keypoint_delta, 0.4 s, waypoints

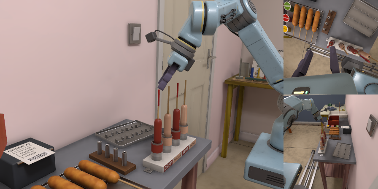R 60 134 693, -50 87 4, 8 0 100, 49. Base. Camera 386, 0 24 97, 100 -1 0

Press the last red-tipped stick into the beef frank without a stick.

R500449500502502477506502523 B500500500
